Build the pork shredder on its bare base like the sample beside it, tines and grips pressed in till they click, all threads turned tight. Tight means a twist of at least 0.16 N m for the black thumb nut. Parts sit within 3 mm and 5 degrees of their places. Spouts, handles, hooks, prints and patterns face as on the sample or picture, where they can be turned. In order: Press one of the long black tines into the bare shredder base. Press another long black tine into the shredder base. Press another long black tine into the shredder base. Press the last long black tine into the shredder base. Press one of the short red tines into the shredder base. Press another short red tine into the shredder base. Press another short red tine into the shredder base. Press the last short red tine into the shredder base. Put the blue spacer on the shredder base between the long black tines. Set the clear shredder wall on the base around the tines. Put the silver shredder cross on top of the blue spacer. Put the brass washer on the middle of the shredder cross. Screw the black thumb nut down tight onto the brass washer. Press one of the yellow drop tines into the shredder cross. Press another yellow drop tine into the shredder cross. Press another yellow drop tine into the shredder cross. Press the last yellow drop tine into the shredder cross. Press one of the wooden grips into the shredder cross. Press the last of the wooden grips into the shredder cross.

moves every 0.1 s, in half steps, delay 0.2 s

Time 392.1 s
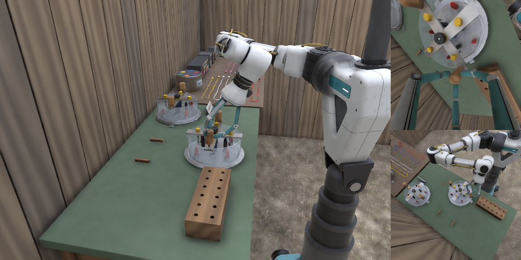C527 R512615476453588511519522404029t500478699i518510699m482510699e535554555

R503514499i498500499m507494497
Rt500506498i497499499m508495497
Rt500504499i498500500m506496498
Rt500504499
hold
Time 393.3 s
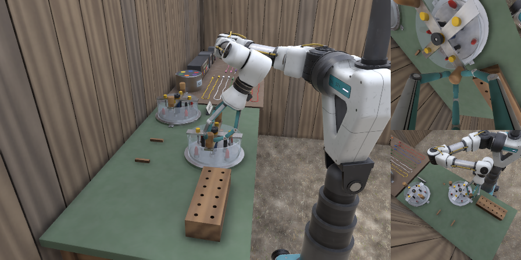C527 R512618476453588511519523405030t500478699i519511699m483510699e535556555

Rt500499500i501501500m499501500
Rt500498500i502501500m498501500
Rt500498500i502501500m498501500
R501498498t500497500i503502500m498501500
Rt500496500i505503500m494503500
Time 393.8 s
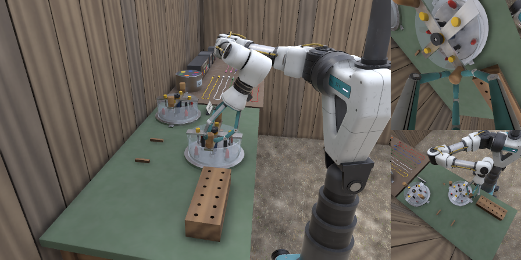C527 R512618476453588511519523405032t500477699i520511699m481511699e535556555

hold
Rt500498500m496502500
hold
Rt500499501
R501498498498500495500
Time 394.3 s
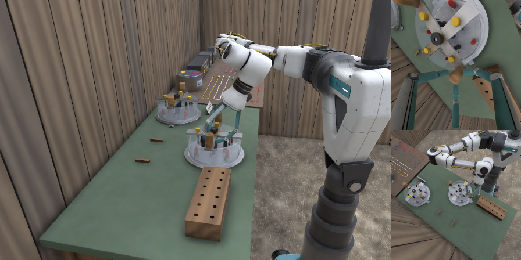C527 R512618476453588511519523405044t500472699i525514699m475514699e535556555

R501496498498500490500
R498494499495500482500
R496492500494500475500
R493490501493502468500
R492488503492500465500
R492488503491500463500
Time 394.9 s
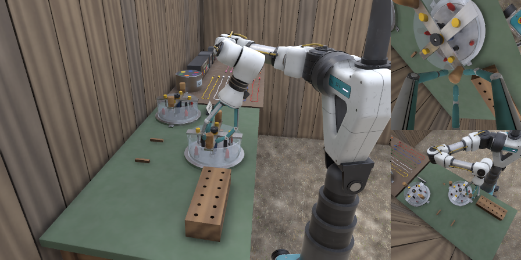C527 R512618476461592509521518404045t500471700i525514699m475514699e537557557

R492490503491500463500
R492490503492500465500
R493492501494500471500
R496494500495500478500
R498496499496500485500
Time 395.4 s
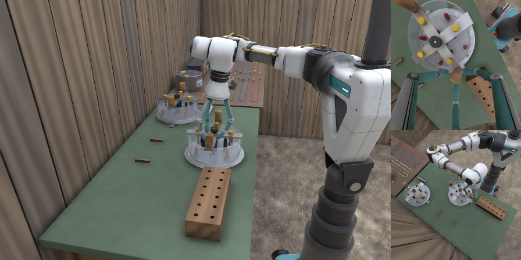C527 R512616477491600502524504403045t500471700i525514699m475514699e539559559

R501496498498500490500
R501496498
hold
Rt500503500i498499500m502499500
Rt500506500i496498500m504498500
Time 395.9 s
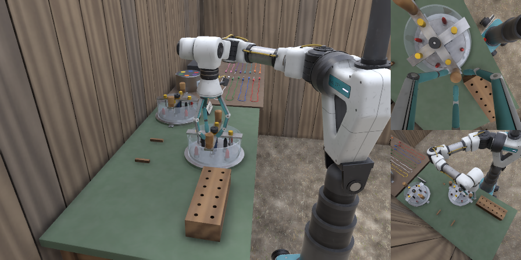C527 R512616477500600500525500403045t500471700i525514699m475514699e539560559

hold
Rt500506500i496498500m504498500
Rt500505500i496498500m504498500
Rt500505500i496498500m504498500
Rt500506500i496498500m504498500
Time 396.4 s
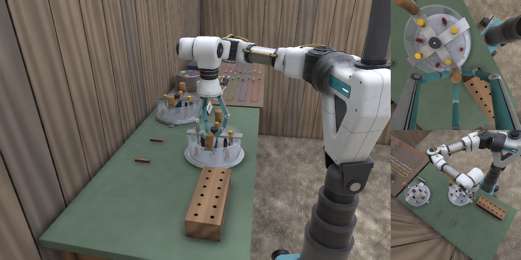C527 R511616477500600500525500403034t500478700i521512699m479512699e539560559

Ri496498500m504498500
Rt500502499i499499499m501499499
Rt500509496i489493496m511493496
Rt500517493i479487491m521487491
Rt500522491i473484488m528483488
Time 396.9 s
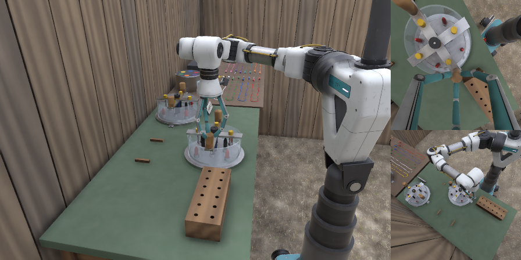C527 R512616477500600500525500403026t500483700i517510700m482511700e539560559

R503500499t500520492
R503504499t500519493i473484488
R503508499
R502512496
R502516496e507502508
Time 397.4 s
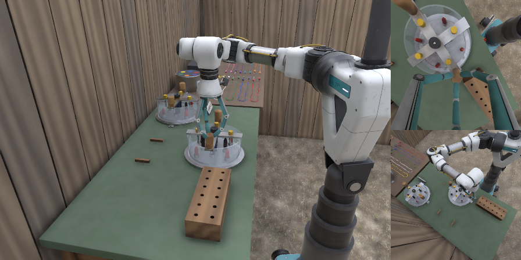C527 R512616477500600500525500403022t500486698i516510699m484510699e539560559

R502518496
R501520498i473486489m527485489
R501520498t500521493i474485489m526485489
hold
hold
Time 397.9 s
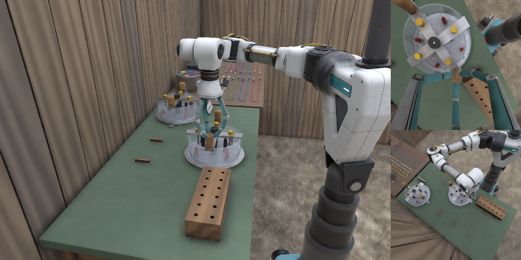C527 R512617477500600500525500403022t500484698i516508698m484509698e539560559

R501508498
R501498498t500516495i480489493m520489493
R501498498t500505498i493496498m507496498
R502498496t500499500i501500500m499500500
Rt500499500i501500500m499500500
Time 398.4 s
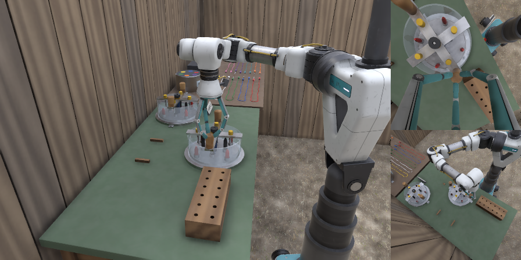C527 R512617477500600500525500403022t500484698i516508698m484509698e539560559

Rt500498500i501501500m499501500
Rt500498500i501501500m498501500
Rt500497500i503502500m497502500
hold
Rt500497500
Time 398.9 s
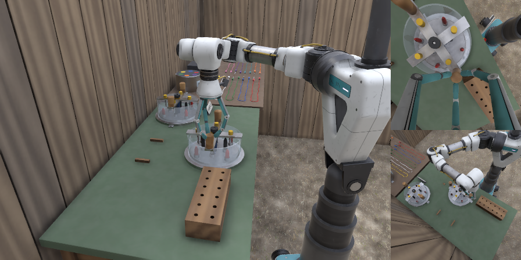C527 R511617477500600500525500403029t500481698i519510698m481510698e539559559

Rt500496501i500501501
Ri501501501m499501501
Rt500498501i501501501
Rt500499500m499501501
Rt500499500i500501500
Ri500501500
hold
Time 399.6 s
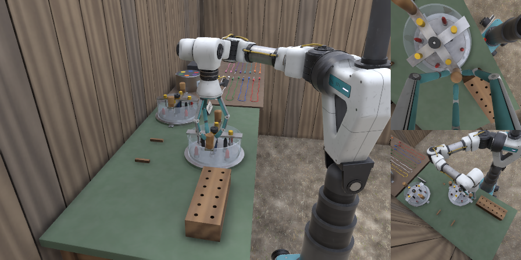C527 R511617477500600500525500403038t500475699i522513700m478513700e539559559

hold
hold
R501498498
R500498500
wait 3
R504484497t500497500i502501500m498501500
R504466497t500492500i507504500m493504500
R504438497t500490500i509505500m491505500
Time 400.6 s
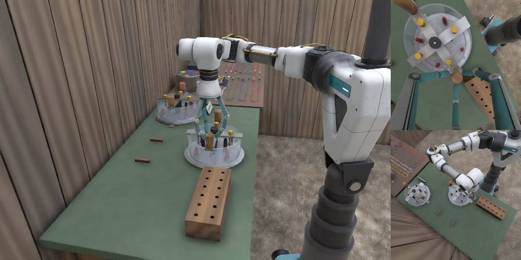C527 R511617477500600500525500403039t500474699i522513700m478513700e539559559

R503416499
R501404498e504440497
R502404496e508424497
R504422497
R504444497
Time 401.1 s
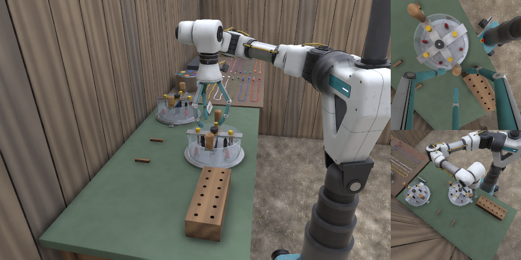C527 R511602477500600500525500403059t500464699i531518700m469518700e538553558

R503470499e511476505
hold
hold
hold
hold
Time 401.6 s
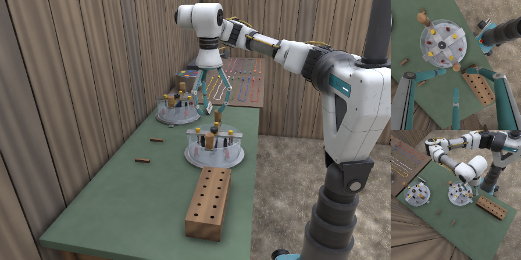C527 R511593477500600500524500403060t500464699i531518700m469518700e540543558

R501510498t500503500i497498500m503498500
R504524497t500505500i495497500m505497500
R504542497t500505500
R504554497t500505500i495497500m505497500
R504560497t500505500i496498500m504498500
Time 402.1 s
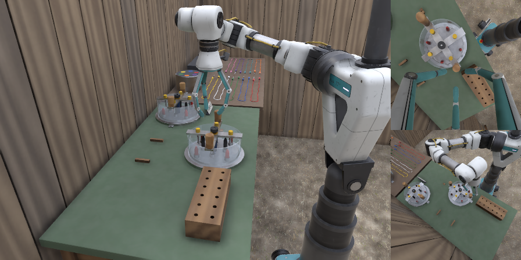C527 R511596477500600500525500403050t500468699i527516700m473516700e540544558

R504560497t500503499i496498499m504498499
R504558497t500507498i491495497m510495497
R501554498t500502500i498498500m503498500
R504548497t500504500i495497499m505497499
R503542499t500497501i504503501m495503501
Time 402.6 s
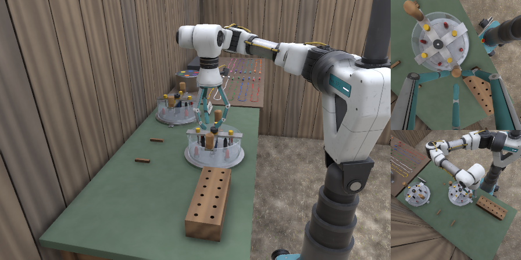C527 R512608477500600500524500403032t500476698i519511698m482511698e540549559

R504534497i504502501
R501528498
R502516496
hold
R504500497
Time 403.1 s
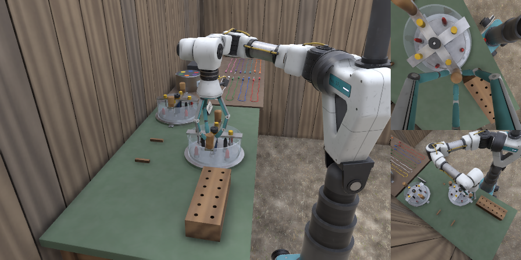C527 R512617477500600500525500403039t500474699i523513699m478513699e540554560

Rt500502500i498499500m501499500
Rt500504500i496498500m503498500
Ri496498500
Rt500504500i496498500m503498500
Rt500504500i496498500m503498500
R501498498t500504500i496498500
